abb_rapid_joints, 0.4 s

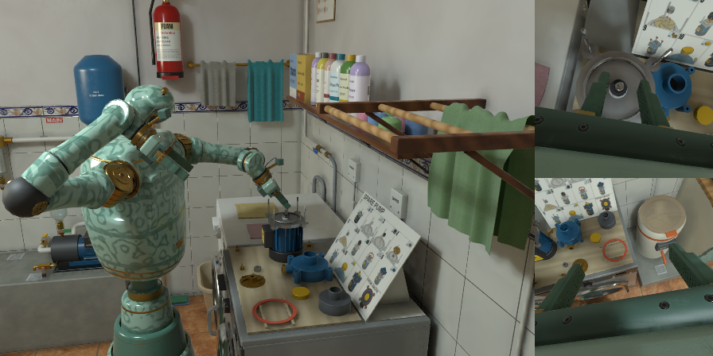R joints 45 100 20 141 -100 100 7, 313 -302 477, 73 15 -67, 28 -95 10, 110. L joints 78 41 -73 126 95 -138 -34, 487 199 226, 58 24 -78, 37 -93 -1, 38. Torso joints 372. Base. Camera 767 -1378 797, -21 94 -28, 98 21 0
T_ROB_R: MoveAbsJ [45.3,100.0,19.6,141.0,-100.1,99.5,7.1], vmax, fine, tool0;
T_ROB_R: g_MoveTo 110.0;
T_ROB_L: MoveAbsJ [77.6,41.1,-73.0,126.0,94.8,-138.3,-34.5], vmax, fine, tool0;
T_ROB_L: g_MoveTo 37.6;
Set_torso [372.1];
Set_base [0.0,0.0,0.0];

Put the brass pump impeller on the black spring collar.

T_ROB_R: MoveAbsJ [45.2,100.0,19.6,141.0,-100.2,99.5,7.2], vmax, fine, tool0;
T_ROB_L: MoveAbsJ [82.4,34.8,-70.1,131.7,103.2,-139.8,-39.5], vmax, fine, tool0;
T_ROB_L: g_MoveTo 41.6;
Set_base [0.2,-0.1,0.0];
